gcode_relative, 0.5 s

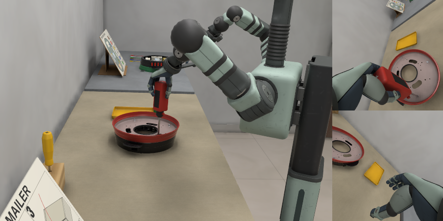R 430 -287 278, 1 0 -100, 97 26 1, 70, tips 12 -2 104, 17 81 106, 3 81 105, -11 81 102. L 422 103 227, 1 0 -100, -96 26 -1, 37, tips 13 -13 104, 18 -61 105, 3 -63 105, -11 -56 102. Base. Camera -103 1272 611, 37 -87 -33, -91 -41 5

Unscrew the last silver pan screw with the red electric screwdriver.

T2 G91 G1 X0.0 Y0.0 Z0.0 A0.0 B0.0 C0.0 S22.0
